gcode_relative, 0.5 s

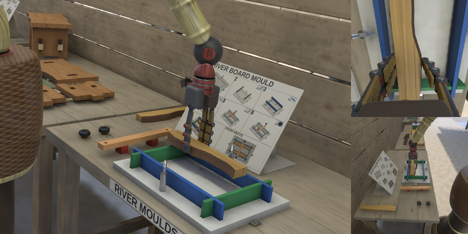R 491 -431 945, -1 1 -100, -100 6 1, 53. Base. Camera -473 -1311 1464, 67 67 -32, 73 -67 10

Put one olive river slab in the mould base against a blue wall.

G91 G1 X-0.6 Y-21.4 Z-20.8 A0.0 B0.0 C0.0 S40.9
